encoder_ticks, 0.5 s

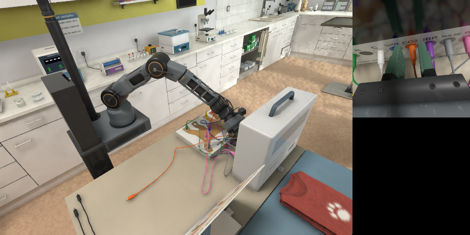R joints 53 52 79 -96 31 -61, 385 -598 127, -1 -85 -53, -100 1 0, 26. Torso joints 575. Base. Camera -220 -885 699, 49 65 -58, 75 -65 -8
2655,2642,2948,958,2401,1352,26,575,0,0,2048

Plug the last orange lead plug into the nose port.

2652,2468,3127,1048,2508,1357,60,575,0,0,2048
